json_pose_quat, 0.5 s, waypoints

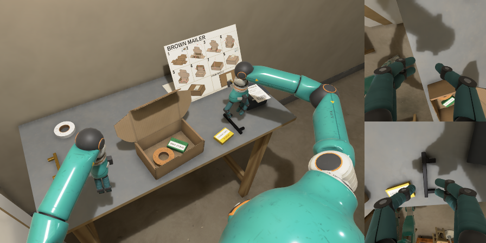R 547 -359 77, 0 -1 -100, -12 -99 1, 39, tips 0 -29 146, 12 27 147, -12 27 146. L 528 267 137, 10 -1 -99, 93 -35 10, 40, tips 0 29 146, 12 -28 147, -12 -28 147. Base. Camera 4 329 930, 55 -40 -74, -58 -81 1
{"right": {"position": [0.547, -0.359, 0.077], "rotation": [0.005, 0.998, -0.060, 0.002], "gripper": 0.039, "thumb": [0.000, -0.029, 0.146], "index": [0.012, 0.027, 0.147], "middle": [-0.012, 0.027, 0.146]}, "left": {"position": [0.528, 0.267, 0.137], "rotation": [0.031, 0.820, 0.570, 0.040], "gripper": 0.040, "thumb": [0.000, 0.029, 0.146], "index": [0.012, -0.028, 0.147], "middle": [-0.012, -0.028, 0.147]}, "base": [0.000, 0.000, 0.000]}

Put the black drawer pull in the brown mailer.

{"right": {"position": [0.547, -0.358, 0.020], "gripper": 0.021, "thumb": [0.000, -0.019, 0.146], "index": [0.012, 0.018, 0.147], "middle": [-0.012, 0.018, 0.147]}, "left": {"thumb": [0.000, 0.030, 0.145]}}
